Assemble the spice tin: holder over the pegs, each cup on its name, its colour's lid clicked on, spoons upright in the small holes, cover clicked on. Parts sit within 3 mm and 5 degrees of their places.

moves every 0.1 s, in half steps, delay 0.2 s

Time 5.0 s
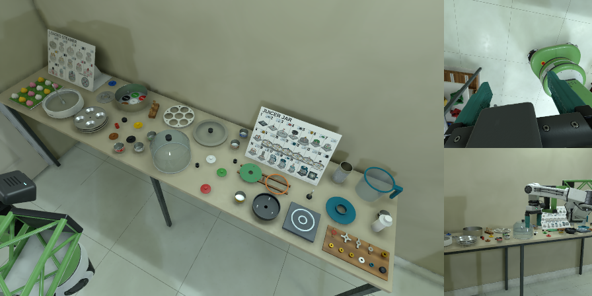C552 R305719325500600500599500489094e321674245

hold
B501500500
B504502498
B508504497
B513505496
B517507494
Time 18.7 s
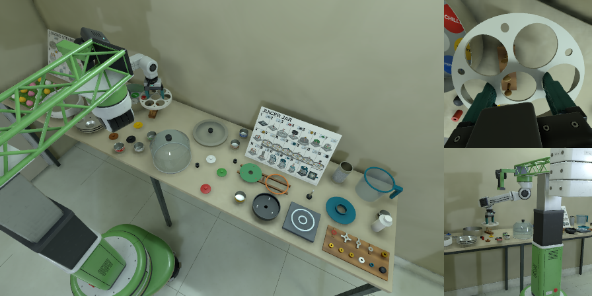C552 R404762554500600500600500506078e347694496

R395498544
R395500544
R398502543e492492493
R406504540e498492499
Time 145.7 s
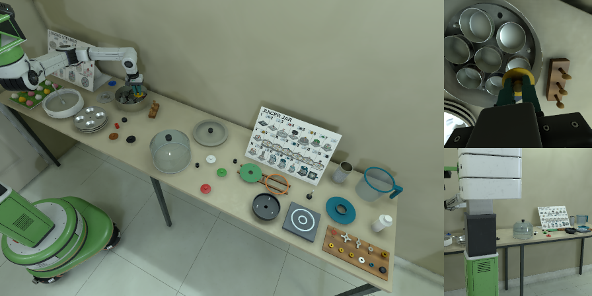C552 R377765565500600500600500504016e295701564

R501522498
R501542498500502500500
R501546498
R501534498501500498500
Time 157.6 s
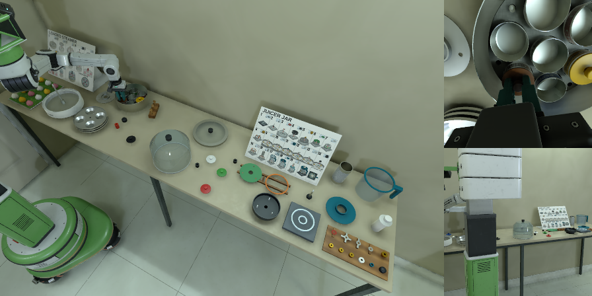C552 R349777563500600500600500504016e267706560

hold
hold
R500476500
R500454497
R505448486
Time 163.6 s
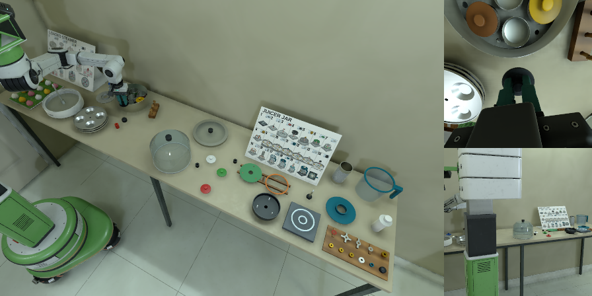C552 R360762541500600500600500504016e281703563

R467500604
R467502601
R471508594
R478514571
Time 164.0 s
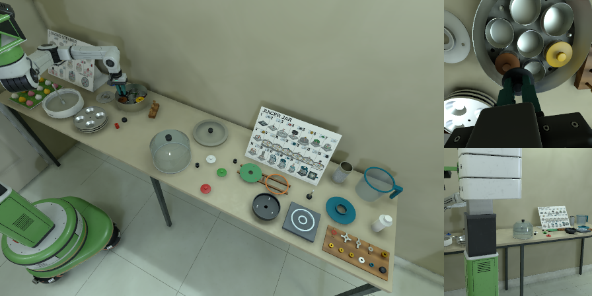C552 R353762563500600499600500504016e271699563

R486518543
R494514519
hold
R500500500
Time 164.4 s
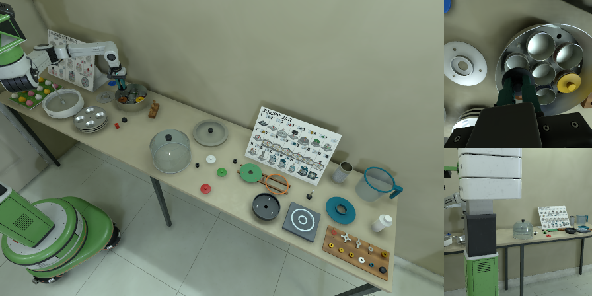C552 R348764579500600499600500504016e268700562

hold
hold
R501520498e503504500
R501542496e504516495
R500546497e505520494
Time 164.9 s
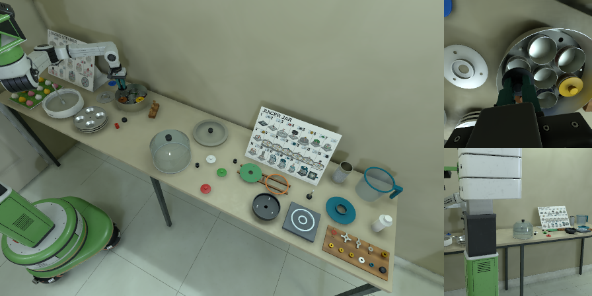C552 R348765580500600500600500504016e268700562

R500536500
R500528500
R501522498
R500518500
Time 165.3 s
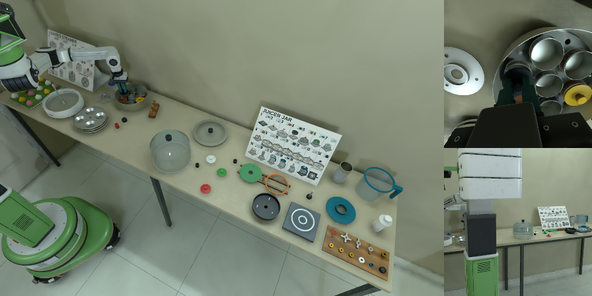C552 R348774579500600500600500504016e268703561

R500518500
hold
R500516500
hold
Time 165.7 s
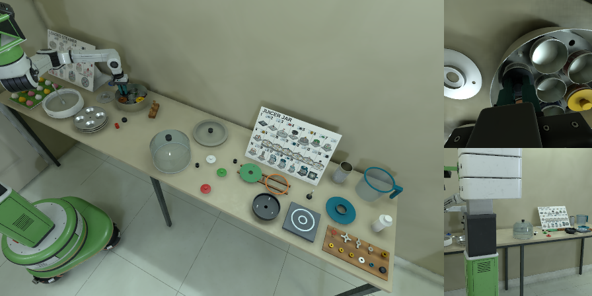C552 R348777579500600500600500504016e269705561

hold
R500508500
R500502500
R500496500
R500492500
R500492500
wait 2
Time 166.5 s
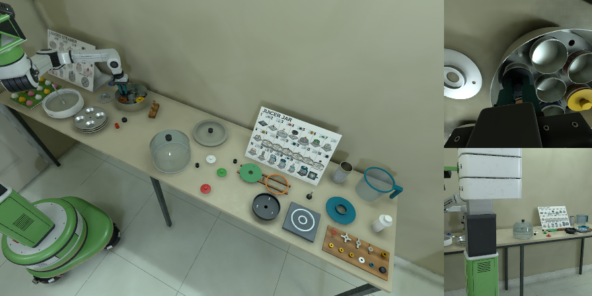C552 R348776579500600500600500504016e269705561

R500502500
R500506500500500500510
hold
hold
hold
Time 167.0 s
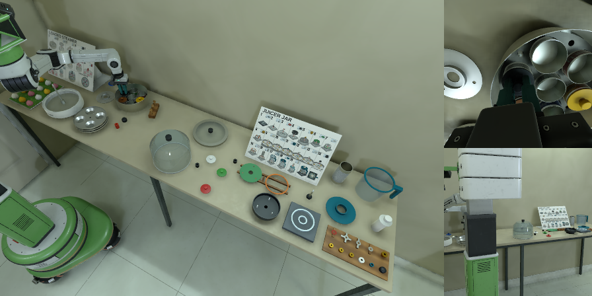C552 R348776579500600500600500504016e269705561

hold
hold
R501478498
R500456500502500501500e495474509
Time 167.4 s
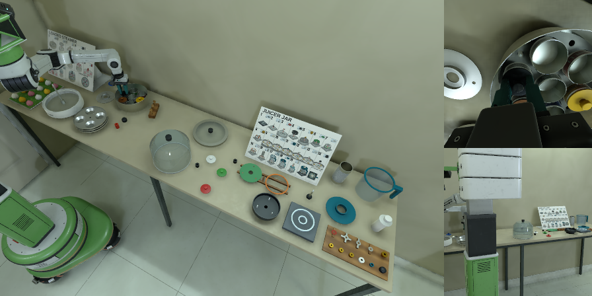C552 R348777579500600500600500504026e269705561

R492450509504494501500e489468509
R484456518507484501506e482470505
R466466539511476502500
R447476560514470502500
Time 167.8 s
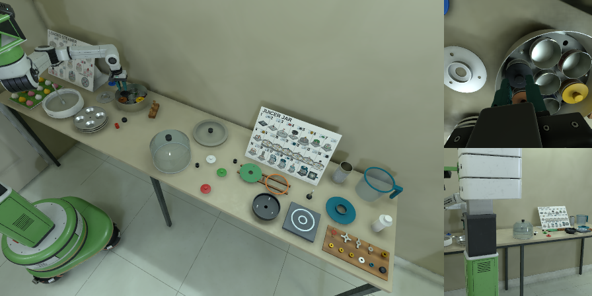C552 R347769580500600502600500507026e268701562

R432488574516468503500
R426494581514468505500e464484492
R425498583514468505500e470480495
R426502581516466506500
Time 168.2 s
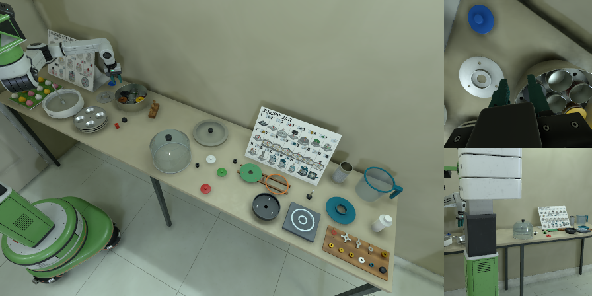C552 R338764591497599511597500526032e261697561

R432514574515466508500
R442528563515468508500
R453546547513468509500
R467556532513470509500e520520502
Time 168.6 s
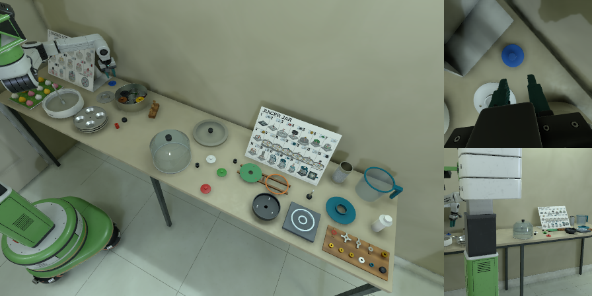C552 R322765608489598519587500549032e256695560

R483554517511478509500
R493540508508484507500
R499522502
R501508498
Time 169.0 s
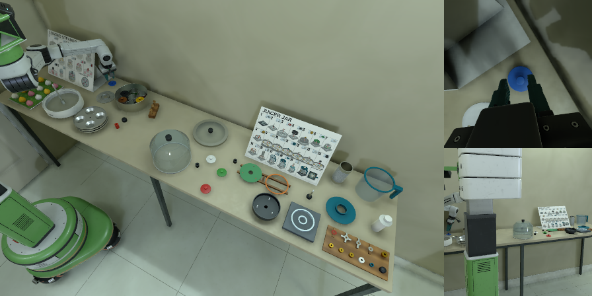C552 R315777616477594525574500567032e259699560

hold
hold
hold
R500512503
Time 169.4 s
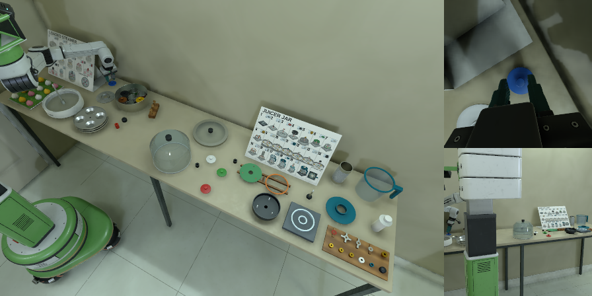C552 R315779616476594525573500568032e261701560

R502524504
R502528504
R502524501
R500514500
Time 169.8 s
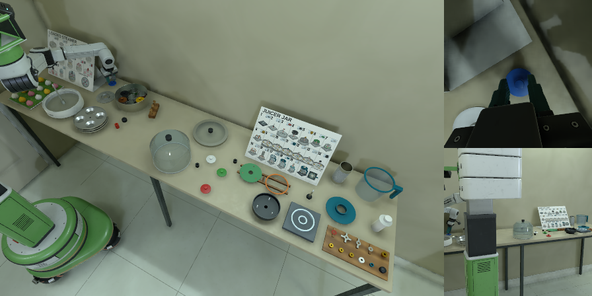C552 R315782617476594525573500568032e262702560

hold
hold
R501498498500500500475
hold
hold
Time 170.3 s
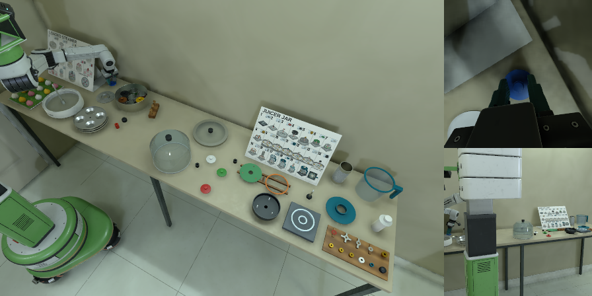C552 R315785617476594525573500568032e263704559

hold
hold
hold
hold
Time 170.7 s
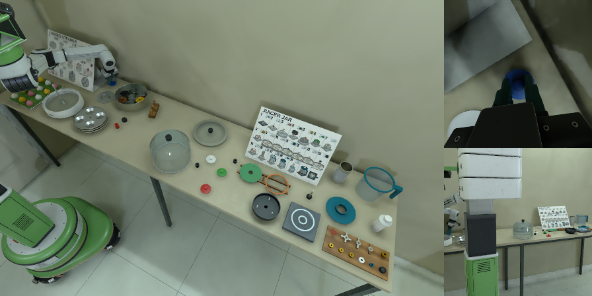C552 R315785617476594525573500568019e263704559

hold
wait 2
R500474500
R500446497501498498500e488470508
R506418490500496497500e485456511
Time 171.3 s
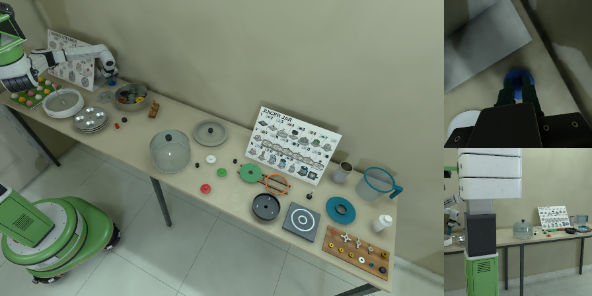C552 R315784617476594525573500568016e263704559

R516408479498494499500e488452511
R531418461499494502500
R545440443499494502500
R559466427500494500500
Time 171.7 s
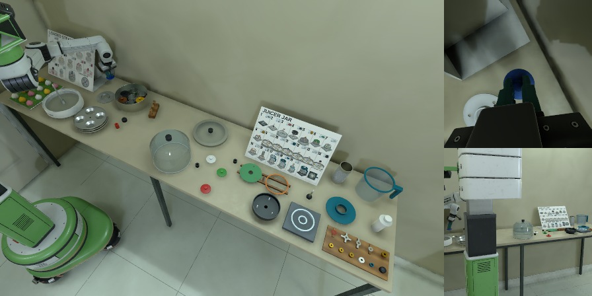C552 R317767614477594524571499571016e260696561

R567486415500494500500e536502510
R572496409499494502500e549510511
R572498409499494502500e555512511
R572500409500494500500e560518507
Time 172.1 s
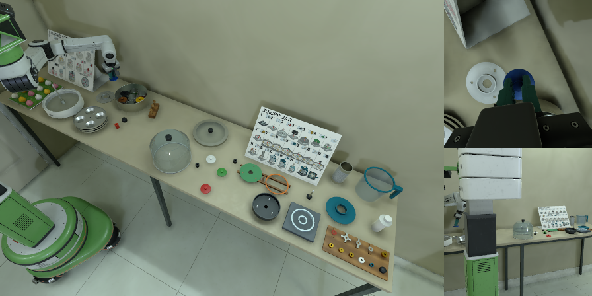C552 R330761598475594524568499573016e264694563

R572500409500494500500e566504510
R572500409500494500500e574492512
R572500409500494500500e578498508
R569502412498496499500e582498503
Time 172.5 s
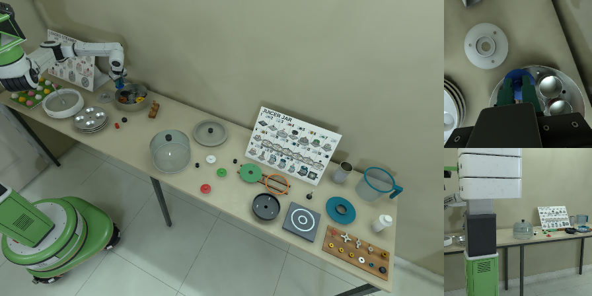C552 R345761579474594523564499576016e277696565

R566504419498496499500e579494501
R550512437500496500500e564500497
R533516460500496500500e542510494
R514510481
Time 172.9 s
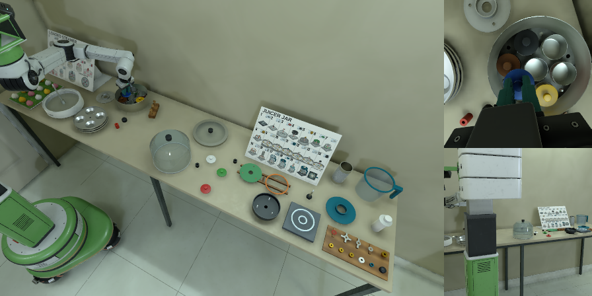C552 R360762561474594522562499579016e294695566

R505502494
hold
hold
hold
R498522499
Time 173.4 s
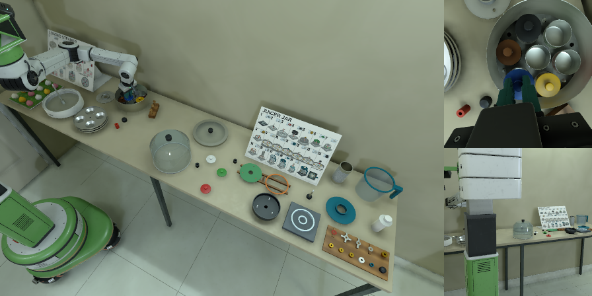C552 R363764557473594521561499579016e299696565

R497544497499500502500
R498548499
R500536500
R501528498
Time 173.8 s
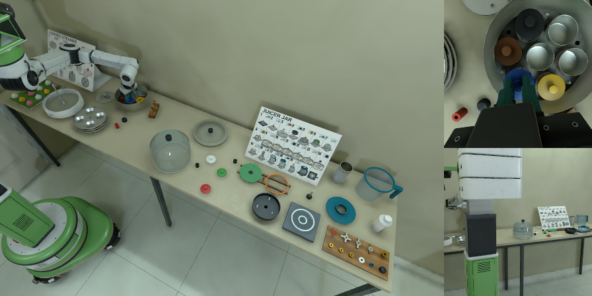C552 R362770557472594521561500579016e299699565

R498522499e500508497
R498518499e501504498
R500518500e501504498
hold
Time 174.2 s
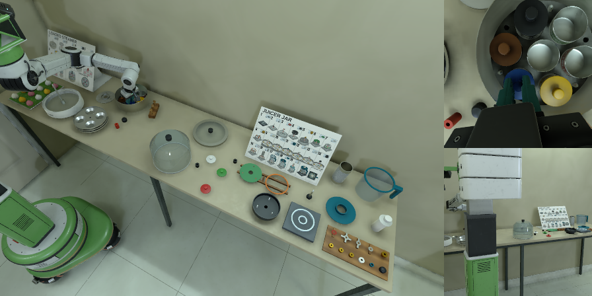C552 R362775557473594521561500579016e300703563

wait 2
R500510500
R500504500
R500498500
R500492500
hold
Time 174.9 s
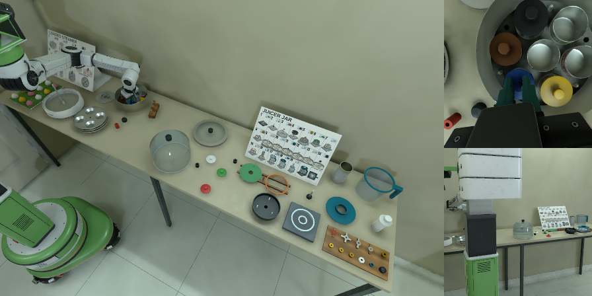C552 R362775557472594521561500579016e300702563

hold
hold
R500502500
R500506500500500500510
hold
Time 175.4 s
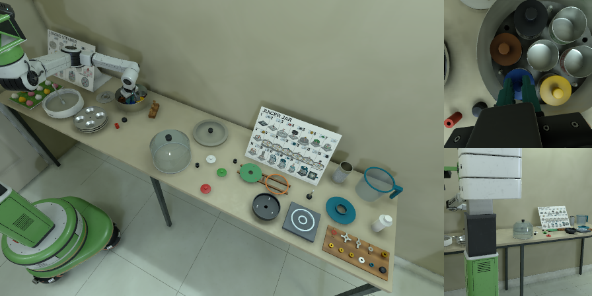C552 R363774557473594521561500579016e300702564

hold
hold
hold
hold
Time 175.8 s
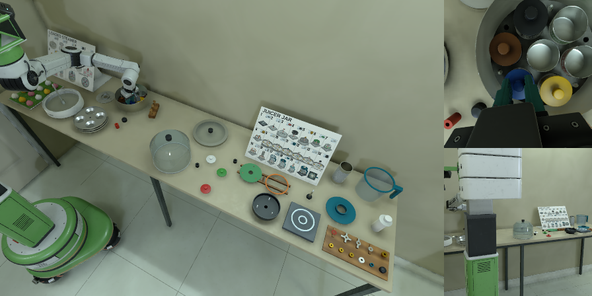C552 R363775557473594521561500579026e300702563

R500474500
R500450500
R500444500e496468510
R500454500
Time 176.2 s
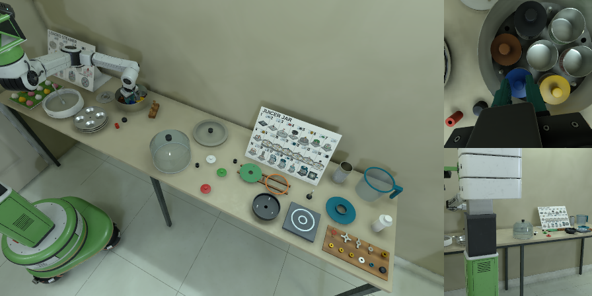C552 R363772557473594521561500579026e300702564

R498472499500500500500
R498490499
hold
hold
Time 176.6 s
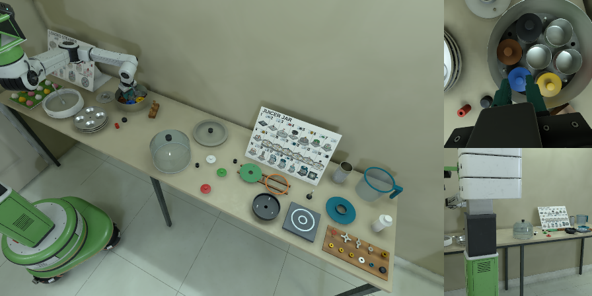C552 R362764557473594521561500579026e299697565

B500497500
B502490500
B503480499
B505469499
B506460500
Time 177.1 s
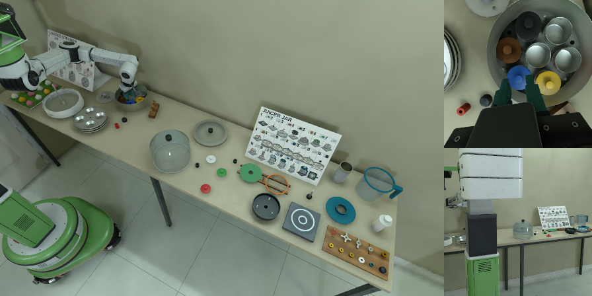C552 R364764556473594521561500579026e301697565

B507453499
B509446499
B510440499
B510437499
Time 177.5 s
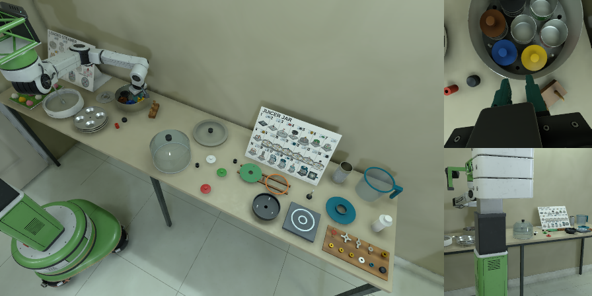C552 R381764550473594521561500579026e318697559

B510436499
B510436499
B510439499
B509444499
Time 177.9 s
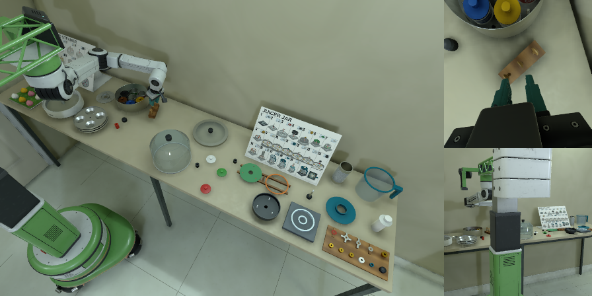C552 R408764542473594521561500579026e345697551

B508450499
B506458499
B505467499
B504478500
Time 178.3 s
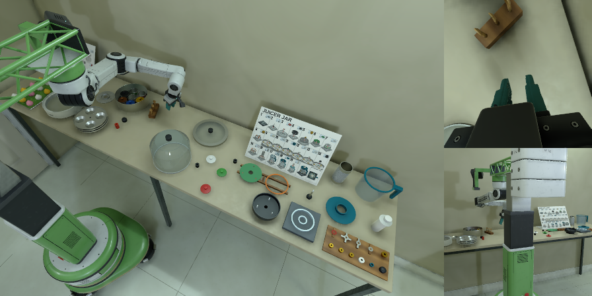C552 R433764534473594521561500579026e370697544

B502489500
hold
hold
R503500497500500500506
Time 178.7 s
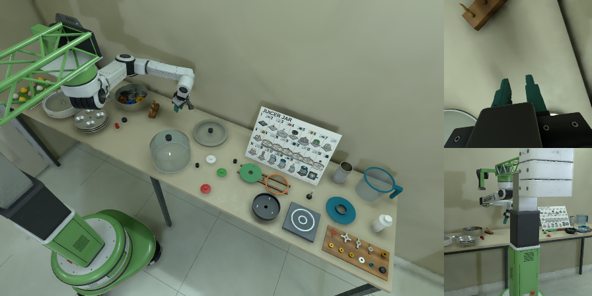C552 R443764531473594521562500579026e380697540

R516500479498506499500
R531500458497510497500
R548500433498516496500
R561500415497520495500e568508483
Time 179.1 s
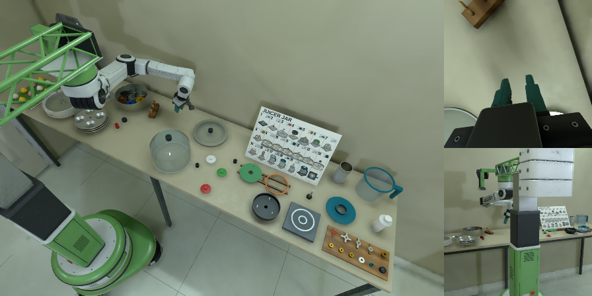C552 R445764529474594521563500578026e382697540

R568500408494522495500e578506478
R568500408494522495500e579508474
R569500406494522495500e579510468
R568498405494524495500e577510464
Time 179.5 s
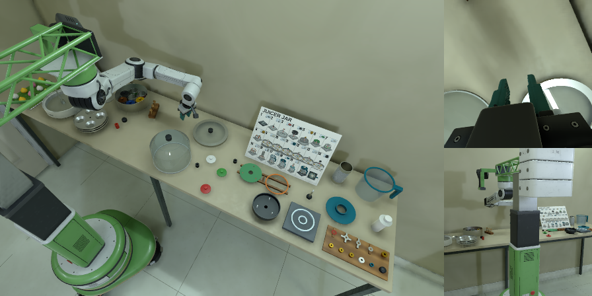C552 R457764513480596521573500569032e395699537

R563500404494524495500e575510460
R557500401493522496500e572510457
R553500397493522496500e569508454
R547500395493524496500e568506450
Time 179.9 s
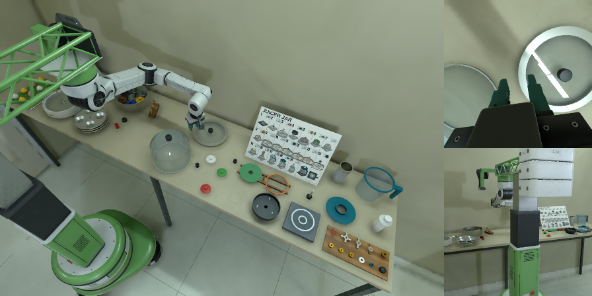C552 R471764493487597520583500555032e411701529

R541500392493524496500e563506449
R535500390491522495500e560504446
R528500389493522496500e556508443
R522498387493524496500e553508440
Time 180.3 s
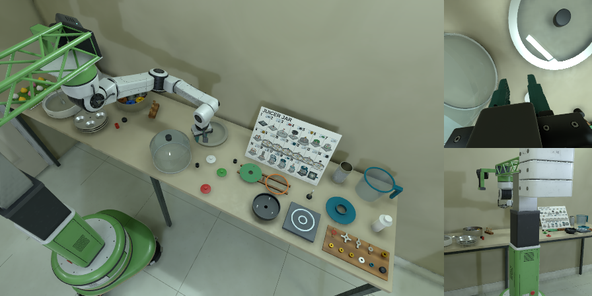C552 R480764474491598517591501542032e426702518

R517500384493524496500e550508437
R514500384491522498500e547508435
R511500385491522498500e545508430
R510502386491522498500e542504431
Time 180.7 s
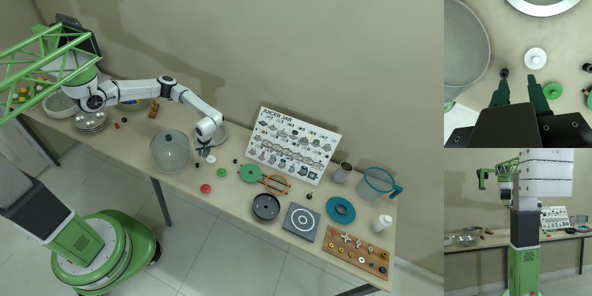C552 R486764447497599512597500524032e438704505

R510512392491524498500
R509526402490526499500
R506548420492524501500
R503564445492522501500
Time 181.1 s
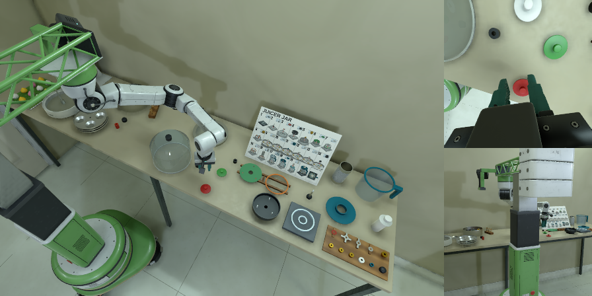C552 R488765423499600507600500508032e447705490

R502562470493518499500e497524479
R501548487496512499500
R500526497498506499500
hold
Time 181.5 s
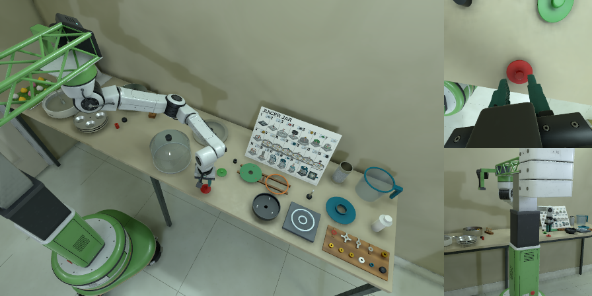C552 R489777410499600501600501491032e449711480

R502500501498500499500
hold
hold
R500512500
